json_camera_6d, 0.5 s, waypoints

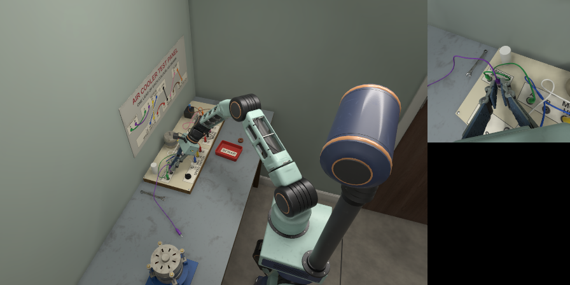R -206 119 1512, -55 73 40, -40 -65 65, 11. Base. Camera 1245, -2 -69 -72
{"arm": {"position": [-0.206, 0.119, 1.512], "rotation": [-0.735, -0.196, -0.649, -0.395, -0.654, 0.645], "gripper": 0.011}, "base": [0.000, 0.000, 0.000]}

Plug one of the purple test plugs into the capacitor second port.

{"arm": {"position": [-0.206, 0.125, 1.518], "rotation": [-0.739, -0.189, -0.647, -0.395, -0.655, 0.643], "gripper": 0.000}, "base": [0.000, 0.000, 0.000]}
